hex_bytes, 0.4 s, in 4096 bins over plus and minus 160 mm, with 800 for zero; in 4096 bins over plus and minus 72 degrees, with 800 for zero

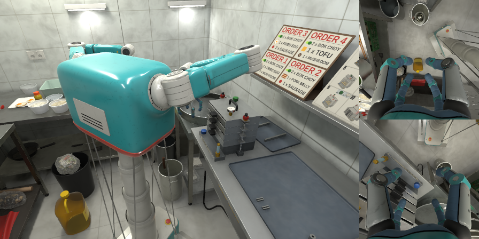R 43 508 926, 6 100 -1, -24 2 97, 90, tips 0 -52 123, 51 0 123, 0 51 123, -52 0 123. L -308 471 1215, 0 100 0, 93 0 -37, 40, tips 0 26 123, 26 0 123, 0 -27 123, -27 0 123. Base. Camera 746, -1 52 86, 100 2 0

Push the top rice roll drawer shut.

done
